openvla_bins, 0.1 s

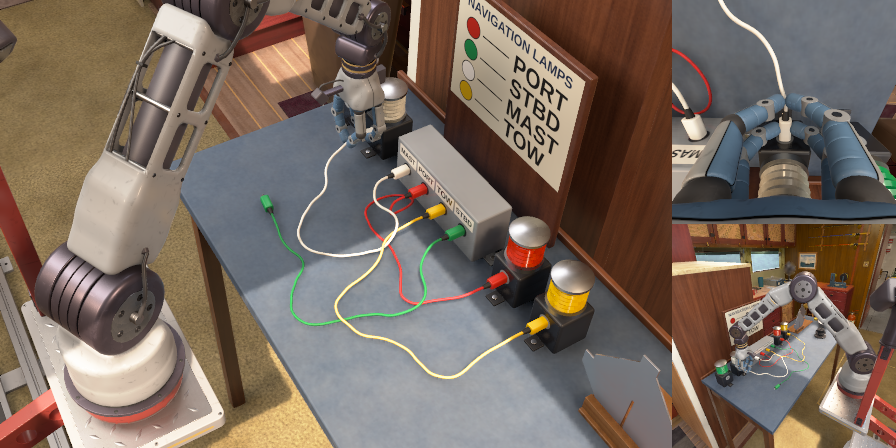R 39 -163 1561, 0 68 73, -54 -62 57, 0, tips 18 -6 147, 18 9 148, -18 14 146, -18 -11 145. Base. Camera 1100, -2 -68 -74

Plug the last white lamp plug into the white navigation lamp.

127 129 127 128 128 128 59 128 121 129 128 136 129 128 135 130 128 121 129 128 128 128
